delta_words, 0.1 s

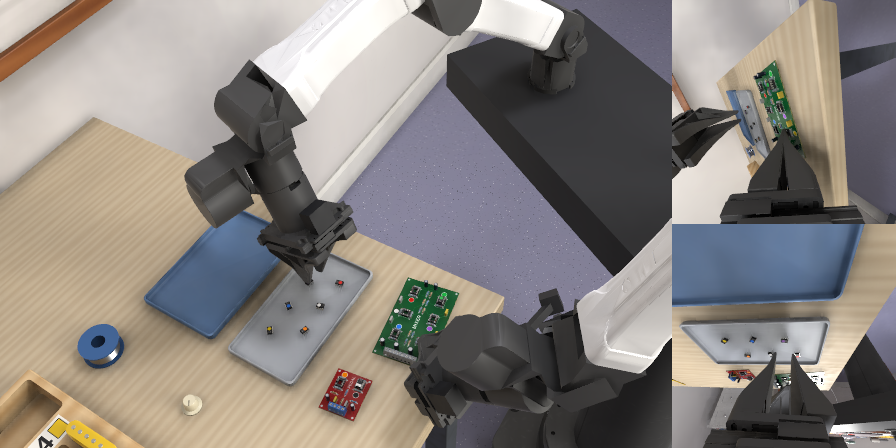R -106 732 557, 31 90 -30, 68 1 73, 20. L 34 755 460, -65 59 48, 42 80 -43, 0. Camera 771, -7 76 65, 100 10 0

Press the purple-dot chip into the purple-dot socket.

R left 6 down 6 away 2 tipaway 0 L right 0
